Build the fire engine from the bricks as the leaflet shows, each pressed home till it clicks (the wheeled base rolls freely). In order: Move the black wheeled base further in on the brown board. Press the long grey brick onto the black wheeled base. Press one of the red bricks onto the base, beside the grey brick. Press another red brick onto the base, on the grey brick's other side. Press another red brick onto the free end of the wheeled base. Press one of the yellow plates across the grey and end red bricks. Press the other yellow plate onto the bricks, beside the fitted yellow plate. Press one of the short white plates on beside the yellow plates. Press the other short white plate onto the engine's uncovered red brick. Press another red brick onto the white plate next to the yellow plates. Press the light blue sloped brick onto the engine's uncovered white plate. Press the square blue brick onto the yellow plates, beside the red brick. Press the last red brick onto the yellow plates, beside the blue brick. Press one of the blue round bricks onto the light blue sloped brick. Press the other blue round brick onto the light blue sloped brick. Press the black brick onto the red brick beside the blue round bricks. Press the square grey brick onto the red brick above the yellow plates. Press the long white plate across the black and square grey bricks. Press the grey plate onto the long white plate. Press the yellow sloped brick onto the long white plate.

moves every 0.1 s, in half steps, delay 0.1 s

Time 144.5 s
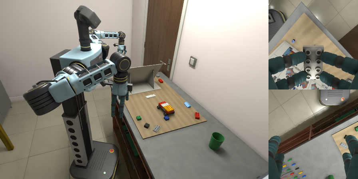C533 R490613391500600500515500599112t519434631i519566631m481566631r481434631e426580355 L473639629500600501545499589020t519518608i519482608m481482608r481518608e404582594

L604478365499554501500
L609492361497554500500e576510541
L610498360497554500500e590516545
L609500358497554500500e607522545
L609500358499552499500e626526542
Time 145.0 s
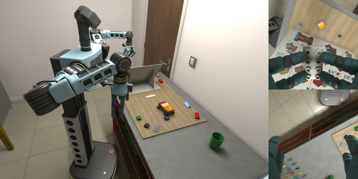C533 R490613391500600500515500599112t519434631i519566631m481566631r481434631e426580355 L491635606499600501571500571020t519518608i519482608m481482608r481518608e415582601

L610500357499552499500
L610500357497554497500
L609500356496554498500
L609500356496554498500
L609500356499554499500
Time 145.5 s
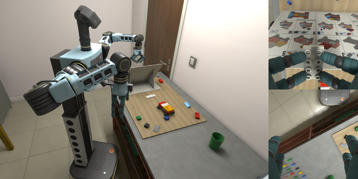C533 R490613391500600500515500599112t519434631i519566631m481566631r481434631e426580355 L515635577499600501592500538020t519518608i519482608m481482608r481518608e442588607

L609500356499554499500
L609498356499554499500
L609498356499552499500
L608498354499552499500e650534397
L606500356499554499500e638518384
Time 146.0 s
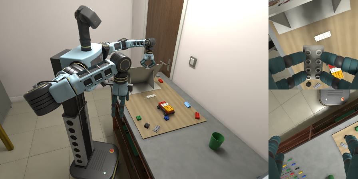C533 R490613391500600500515500599112t519434631i519566631m481566631r481434631e426580355 L537635550499600500600501504020t519518608i519482608m481482608r481518608e477599598

L606498356499554496500e622490379
L607500357499554496500
L607508360499554496500
L603524364500554497500
L587562384500554497500
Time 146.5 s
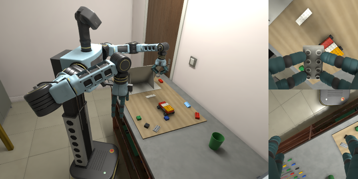C533 R490613390500600500515500599112t519434631i519566631m481566631r481434631e426581355 L558635523498600500595501469020t519518608i519482608m481482608r481518608e501599574

L567602408500554494500
L542638442500554494500
L521660470499554496500
L507672490499554496500
L500674500499552496500
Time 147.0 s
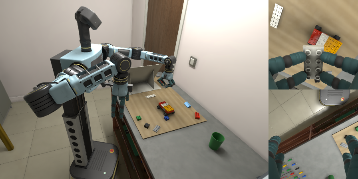C533 R490613390500600500515500599112t519434631i519566631m481566631r481434631e426581355 L569657508499600500578501437020t519518608i519482608m481482608r481518608e508604554

L499664501500554497500
L497642503500550497500
L497598500499538499500
hold
hold
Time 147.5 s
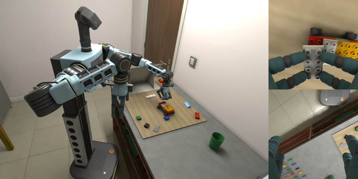C533 R490613390500600500515500599112t519434631i519566631m481566631r481434631e426581355 L569684508499600500556501417020t519518608i519482608m481482608r481518608e507616550

L497506503
L497502503
hold
hold
hold
L497520503500510500500
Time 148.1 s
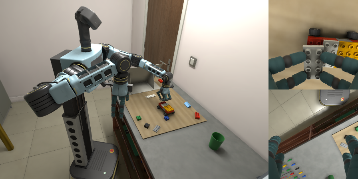C533 R490613390500600500515500599112t519434631i519566631m481566631r481434631e426581355 L569687508500600500552500415020t519518608i519482608m481482608r481518608e506617550

L497536503500516500500
L498536504501516499500i500503497r500498500
L498522504
hold
L496502501499502499500
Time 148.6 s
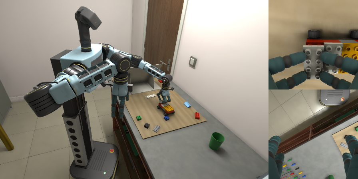C533 R490613390500600500515500599112t519434631i519566631m481566631r481434631e426581355 L569691508500600500546501411020t519518608i519482608m481482608r481518608e506618548

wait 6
Li500503499
hold
L498498504
hold
hold
